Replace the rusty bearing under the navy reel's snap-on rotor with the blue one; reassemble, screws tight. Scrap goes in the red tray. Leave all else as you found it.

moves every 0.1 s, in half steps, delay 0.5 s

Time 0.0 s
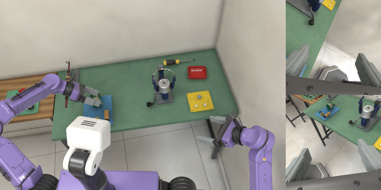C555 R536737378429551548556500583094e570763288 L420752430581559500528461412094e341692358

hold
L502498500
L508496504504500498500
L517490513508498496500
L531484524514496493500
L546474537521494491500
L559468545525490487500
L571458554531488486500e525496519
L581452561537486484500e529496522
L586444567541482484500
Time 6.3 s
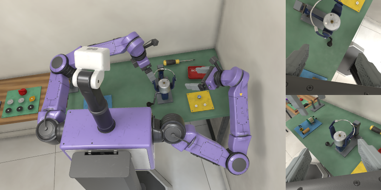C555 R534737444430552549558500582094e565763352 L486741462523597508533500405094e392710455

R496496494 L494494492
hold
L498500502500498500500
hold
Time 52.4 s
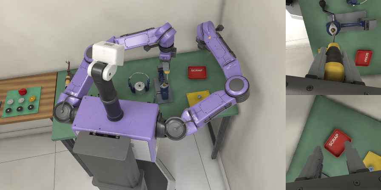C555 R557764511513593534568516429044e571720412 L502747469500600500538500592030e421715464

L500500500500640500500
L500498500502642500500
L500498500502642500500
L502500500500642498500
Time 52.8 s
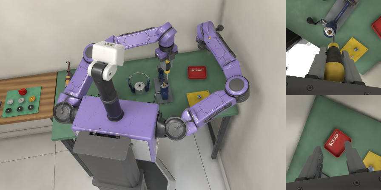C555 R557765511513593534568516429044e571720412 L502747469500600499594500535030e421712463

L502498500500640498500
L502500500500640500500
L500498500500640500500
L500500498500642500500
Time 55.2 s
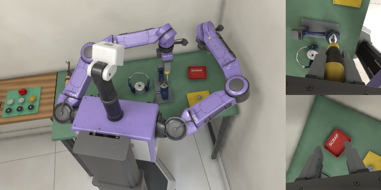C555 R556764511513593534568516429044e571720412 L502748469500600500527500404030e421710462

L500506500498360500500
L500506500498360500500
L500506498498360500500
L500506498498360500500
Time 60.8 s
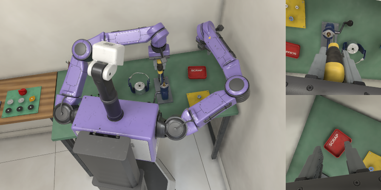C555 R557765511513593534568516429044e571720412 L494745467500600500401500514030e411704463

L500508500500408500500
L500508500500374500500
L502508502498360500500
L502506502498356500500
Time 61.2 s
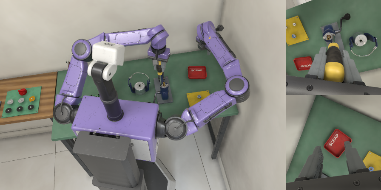C555 R557765511513593534568516429044e571720412 L493748467500600500406500535030e410705464

L500506502500354502500e504516508
L500506502500354502500
L500506502500354502500
L498506502498354500500
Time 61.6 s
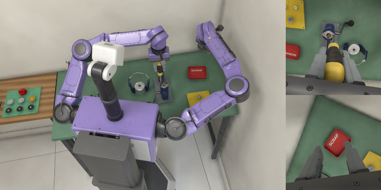C555 R557765511513593534568516429044e571720412 L494748467500600500403500477030e410706465

L498506502500356500500
L498506502500356500500
L498506500500356502500
L500506500500354502500
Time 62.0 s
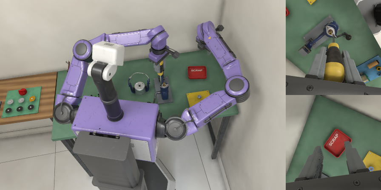C555 R557765511513593534568516429044e571720412 L494748468500600500451500413030e411708466

L498506500500354500500
L498506500498354500500
L498506500498354500500
L498506500498354500500
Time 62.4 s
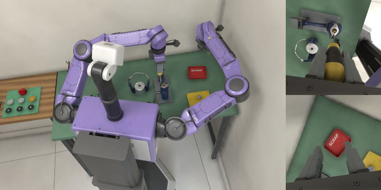C555 R556764511513593534568516429044e571720412 L493748468500600500531500405030e411710467

L500506498500354502500
L500506498500356502500
L500506498500356500500
L500506498498356500500
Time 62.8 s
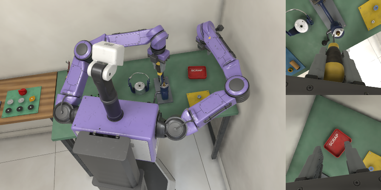C555 R556764511513593534568516429044e571720412 L493748468500600500591500459030e411712468

L500506498498354500500
L500506498498354500500
L500506498500354500500
L500506498500354500500
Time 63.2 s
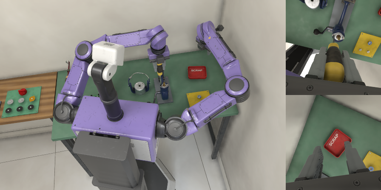C555 R557764511513593534568516429044e571720412 L493748468500600500592500540030e412714469

L502506500498362500500
L502506500498400500500
hold
hold
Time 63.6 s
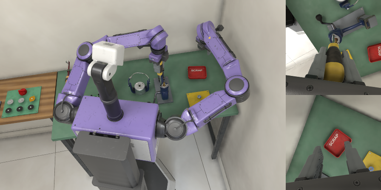C555 R557765511513593534568516429044e571720412 L493748467500600500533500595030e412717470

hold
L500506500
hold
L500502500500508500500
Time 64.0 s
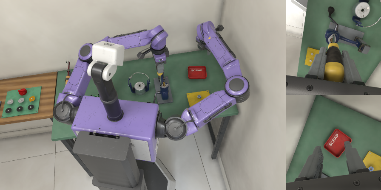C555 R556764511513593534568516429044e571720412 L493748467500600500471500596030e413719470

L500494500500522500500
L500490500500552500500
L500490500500588500500
L498492500500620500500
L498496500500636500500
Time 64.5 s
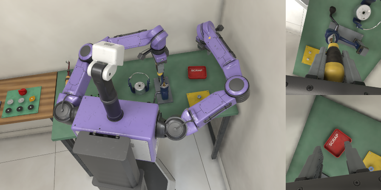C555 R556764511513593534568516429044e571720412 L493748467500600500470500595030e413719471

L498498502500640500500
L500500502500640500500
L500500502500640498500
L500498502500640498500
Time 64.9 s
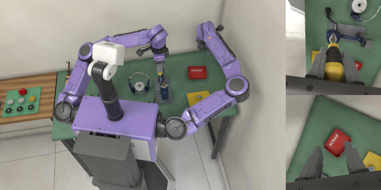C555 R557765511513593534568516429044e571720412 L493747467500600500511500599030e413717470

L500498502500640498500
L500498502500642500500
L502500502500642500500
L502500500500642500500
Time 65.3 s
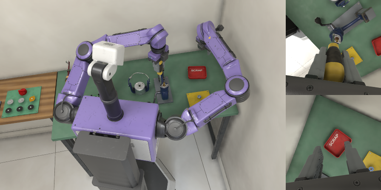C555 R557765511513593534568516429044e571720412 L493747468500600500580500560030e412713468

L502500500500640498500
L500498500500640498500
L500500500500640498500
L500498498500642500500
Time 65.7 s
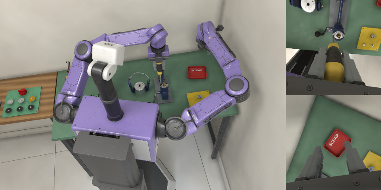C555 R557765511513593534568516429044e571720412 L493747468500600499599500483030e411711467

L502498498502642500500
L502498498500642500500
L502500498500642498500
L500500498500642498500
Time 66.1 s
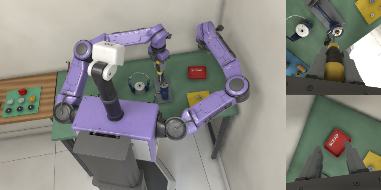C555 R557765511513593534568516429044e571720412 L493747468500600499556499417030e411709466

L498500498500640500500
L498500498500640500500
L500504498500624500500
L500512498500598500500
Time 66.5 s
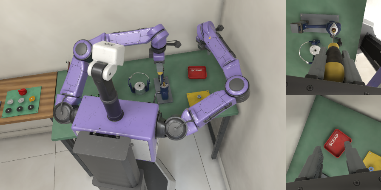C555 R557765511513593534568516429044e571720412 L494747468500600500477500403030e411707465

L500514500500536500500
L498510500500462500500
L500506502500400500500
L500506502500368500500e501516510
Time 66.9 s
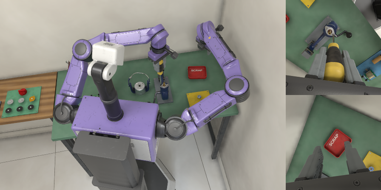C555 R557765511513593534568516429044e571720412 L494747467500600500414500449030e411706464

L500506502498358502500
L500506502500354502500
L498506502498354500500
L498506502500354500500
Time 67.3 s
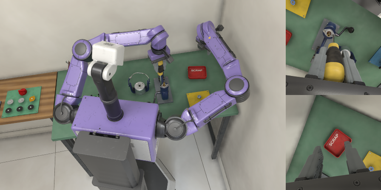C555 R556764511513593534568516429044e571720412 L494748467500600500415500447030e410706465

L498502502500386500500
L500494500500446502500
L500490500500514502500
L500490498500568500500
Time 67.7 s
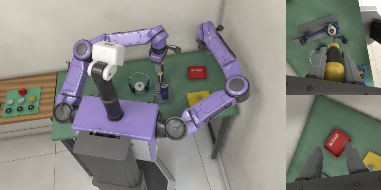C555 R557765511513593534568516429044e571720412 L494748468500600500481500402030e411708466

L500492498500600500500
L500496498500614500500
L500498500500618500500
L500500500500618498500
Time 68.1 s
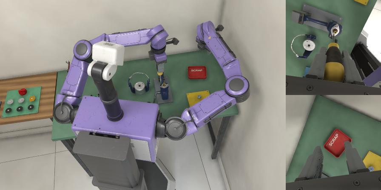C555 R557765511513593533568516429044e571720412 L494748468500600500523500403030e411709466

L500500498500620498500
L498500498500620500500
L498502498500608500500
L500512498500584500500
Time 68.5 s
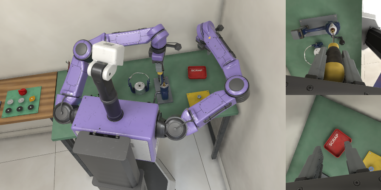C555 R557765511513593534568516429044e571720412 L494747468500600500463500407030e411707465

L500514500500532500500
L500512500500462500500
L500506502500404500500
L500506502500372502500
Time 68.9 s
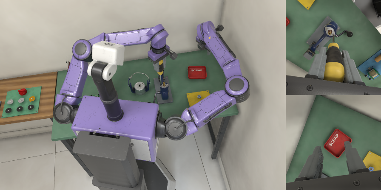C555 R556765511513593534568516429044e571720412 L494747468500600500413500451030e411706464

L500506502498364502500
L500506502498362502500
L498506502500360500500
L498506500500360500500
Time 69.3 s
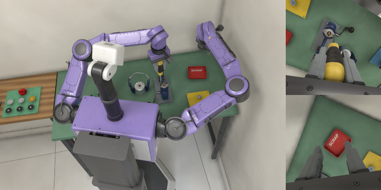C555 R556764511513593534568516429044e571720412 L494748468501600500415501448030e411707465

L498506500500360500500
L498506500498360502500e503518510
L498506500498360502500
L498506500498360500500
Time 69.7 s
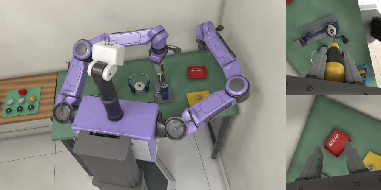C555 R557765511513593534568516429044e571720412 L494748468500600500476500403030e411708465

L498506500498360500500
L498506500498360500500
L500506498498360502500
L500506498498360502500
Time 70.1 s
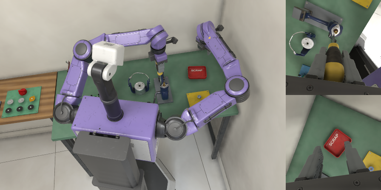C555 R557765511513593534568516429044e571720412 L493748468500600500552500415030e411710467

L500506498500360502500
L498506498500360500500
L498506498500360500500
L500506498498360500500
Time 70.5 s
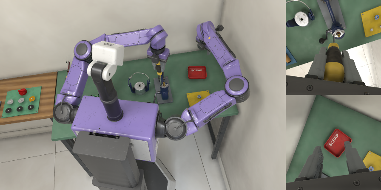C555 R556764511513593534568516429044e571720412 L493748468500600500597500478030e411712468

L500506500498360500500
L502506498498360500500
L500506498500360500500
L502506498500360500500
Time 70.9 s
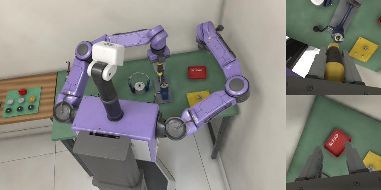C555 R557764511513593534568516429044e571720412 L493748468500600500584500554030e411714469

L502506500498384500500
L502506500498426500500
L500506500498466500500
L500506500
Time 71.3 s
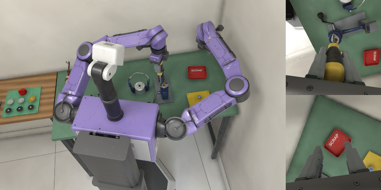C555 R557764511513593534568516429044e571720412 L493748467500600500521500598030e412717470

hold
hold
L500498500500514500500
L500490500500534500500
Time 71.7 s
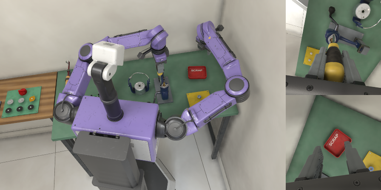C555 R556764511513593534568516429044e571720412 L493748467500600500470500595030e413719470

L500490500500572500500
L498490500500606500500
L498496500500630500500
L498498502500638498500
L500500502500640498500
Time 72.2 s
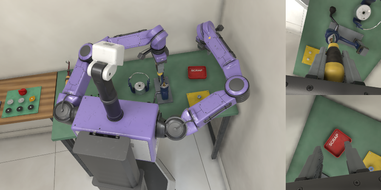C555 R557765511513593534568516429044e571720412 L493748467500600500473500596030e413719470

L500498502500640498500
L500498502502640500500
L500498502502640500500
L500500502502642500500
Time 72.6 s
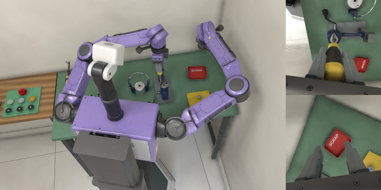C555 R557764511513593534568516429044e571720412 L493747467500600499531501595030e412715469

L500500502500642500500
L502500500500642500500
L502498500500640500500
L502498500500640498500
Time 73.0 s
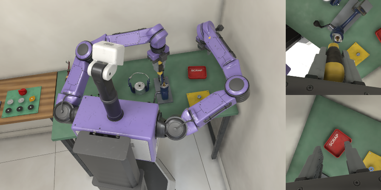C555 R557765511513593534568516429044e571720412 L493747468500600500590500543030e411712468

L500498500500640500500
L500500500500642500500
L500500498500642500500
L502500498500642500500
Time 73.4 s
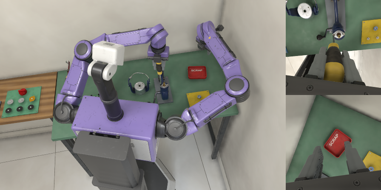C555 R557765511513593534568516429044e571720412 L493747468500600500593500463030e411709466

L502500498500640500500
L502498498500642500500
L500498498500642500500
L498498498500642500500
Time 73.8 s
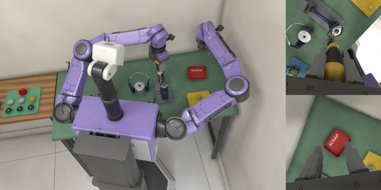C555 R557765511513593534568516429044e571720412 L493747468500600500537500407030e411708465

L498500498500636500500
L498508498500610500500
L500514498500572500500
L500514500498500500500
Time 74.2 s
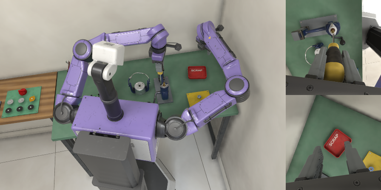C555 R557765511513593534568516429044e571720412 L494747468500600500458500409030e411706464

L500508502500434500500
L500506502500386500500
L500506502500366502500e502516508
L500506502500360502500
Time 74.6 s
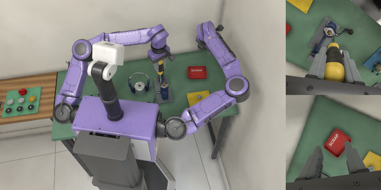C555 R557765511513593534568516429044e571720412 L494747468500600500408500461030e411706464

L500506502498360500500
L498506502498360500500
L498506502500360500500
L498506502500360500500
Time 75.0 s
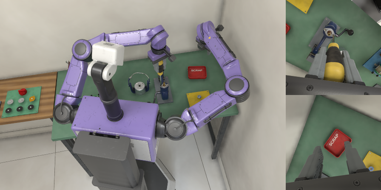C555 R556764511513593534568516429044e571720412 L494748468500600500426500433030e411707465

L498506500500360502500
L498506500498360502500
L498506500498360500500
L498506500498360500500
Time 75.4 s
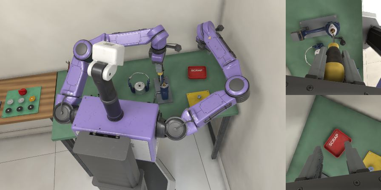C555 R556765511513593534568516429044e571720412 L493748468501600500496500400030e411709466

L498506500500360500500
L500506498500360502500
L500506498500360502500
L500506498498360500500
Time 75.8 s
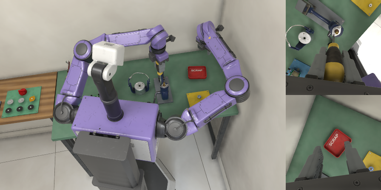C555 R557765511513593534568516429044e571720412 L493748468500600500568500427030e411710467

L498506500498360500500
L498506498498360500500
L500506498498360500500
L500506498500360500500
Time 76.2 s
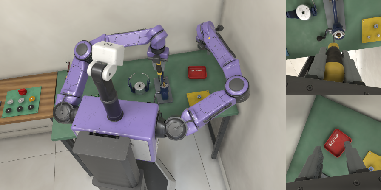C555 R557764511513593534568516429044e571720412 L493748468500600500600500498030e411712468

L502506498500360500500e509530511
L502506498500360500500
L502506500498368500500
L502506500498404500500
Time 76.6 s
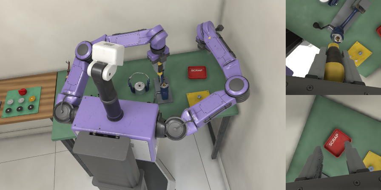C555 R556764511513593534568516429044e571720412 L493748468500600500572500570030e412715469

hold
hold
L500506500500494500500
hold
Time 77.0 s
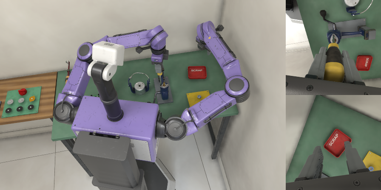C555 R557764511513593534568516429044e571720412 L493748467500600501501499600030e413718470

hold
hold
L500498500500514500500
L500490500500534500500
